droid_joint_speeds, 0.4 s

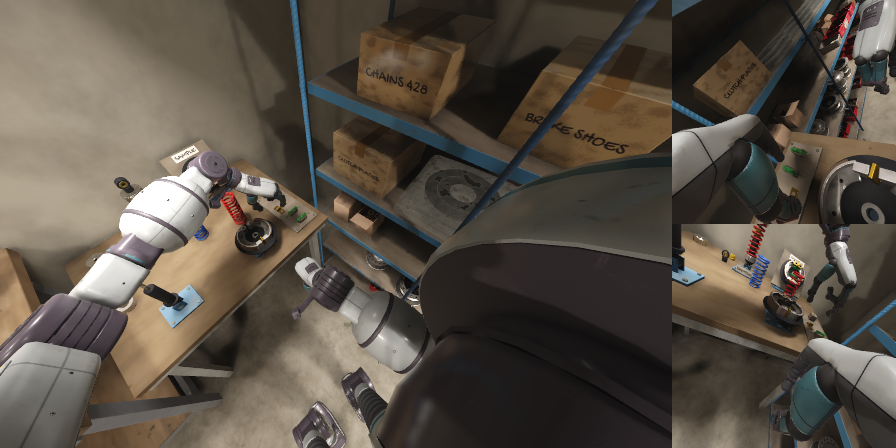R joints -10 13 -18 131 -14 -72 29, 395 -132 766, 1 0 -100, 99 -10 1, 19, tips 21 30 153, 23 85 155, 9 54 93. L joints 70 12 -68 69 89 -66 -75, 701 -165 862, 14 -13 -98, 41 91 -6, 40, tips 22 -16 154, 22 -97 155, 8 -54 93. Torso joints 539. Base. Camera 124 -42 1507, 46 -34 -82, -59 -81 0

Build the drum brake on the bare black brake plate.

[0.00, 0.00, 0.00, 0.00, 0.00, 0.00, 0.00, 0.84, 0.000, 0.000, 0.000, 0.000, 0.000, 0.000, 0.000, 0.000, 0.000, -0.04, -0.09, -0.12, 0.02, -0.89, 0.56, 1.45, 0.82, -0.001, -0.028, 0.000, 0.001, 0.018, 0.000, 0.000, 0.000, 0.000, 0.000, 0.000, 0.000, 0.000]
